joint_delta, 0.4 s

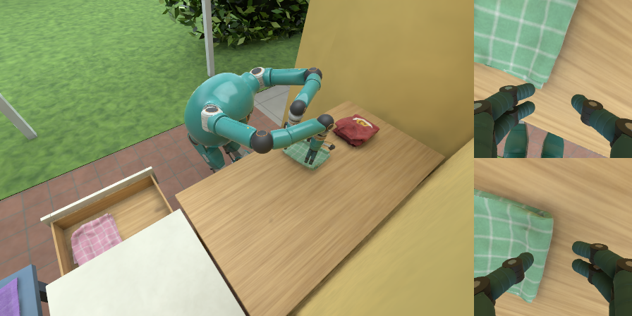R joints 129 46 -81 77 -76 92 -35, 580 -57 902, 0 1 -100, 9 -100 -1, 44, tips 0 -31 146, 12 30 147, -12 30 147. L joints 134 41 -80 100 -73 87 3, 442 -31 901, 0 -1 -100, 8 -100 1, 41, tips 0 30 145, 12 -28 147, -12 -28 146. Torso joints 339. Base. Camera 649 -894 1763, -34 55 -76, 84 54 2

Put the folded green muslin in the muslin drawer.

R500500500501500500501500t500500500i500500500m500500500 L500500500501500500501499t500500500i500500500m500500500 B507507503
